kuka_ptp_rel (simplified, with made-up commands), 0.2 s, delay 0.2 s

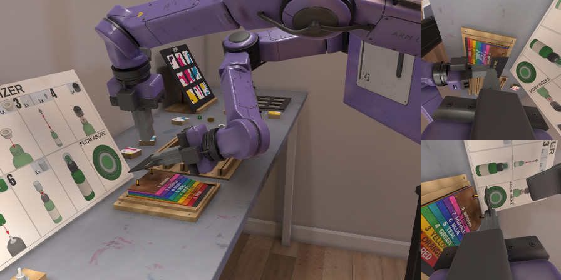R joints 82 18 68 100 -121 -128 75, 573 -88 951, 85 -41 -33, 30 -14 95, 1. L joints 109 -3 52 47 -6 -88 125, 594 -35 1028, -13 -27 -96, 91 -42 0, 0. Torso joints 791. Base. Camera 553 752 1273, -11 -94 -32, -99 11 -1

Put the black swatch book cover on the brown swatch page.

R: PTP_REL {A1 -0.31, A2 -0.29, A3 -0.33, A4 -0.61, A5 -0.14, A6 0.41, A7 0.16}
R: GRIP(0.1)
L: PTP_REL {A1 -0.03, A2 -0.01, A3 0.00, A4 -0.06, A5 0.01, A6 -0.03, A7 -0.02}
